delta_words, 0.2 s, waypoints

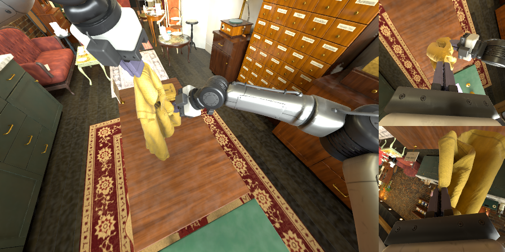R -56 333 346, -74 62 27, 8 47 -88, 4. L -122 143 283, 11 91 39, 97 -2 -22, 2. Base. Head 2 52. Camera 740, 0 79 62, 100 0 0

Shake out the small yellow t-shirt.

R right 7 up 5 away 4 tipaway 1 ccw 5 tipright 6 open 3 L right 6 down 15 near 11 tipaway 0 close 2 B500500500
